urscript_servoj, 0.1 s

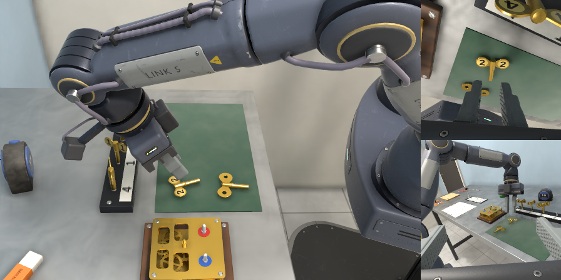R joints 12 -14 -4 145 72 73 55, 272 -74 240, 29 96 -7, 94 -30 -16, 110. L joints 27 37 15 75 -13 90 -145, 449 321 57, -36 -33 -87, 67 -74 0, 22. Torso joints 454. Base. Camera 265 748 510, 22 -72 -65, -94 -33 5
servoj([0.2132, -0.2495, -0.0779, 2.5292, 1.2585, 1.2785, 0.9672]) # right
rq_move(0) # right
servoj([0.4635, 0.6454, 0.2616, 1.3157, -0.2309, 1.5637, -2.5238]) # left
rq_move(204) # left
set_torso([0.454])
set_base([0.000, 0.000, 0.0000])

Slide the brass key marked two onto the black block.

servoj([0.4672, 0.6462, 0.2607, 1.3426, -0.2332, 1.5361, -2.5210]) # left
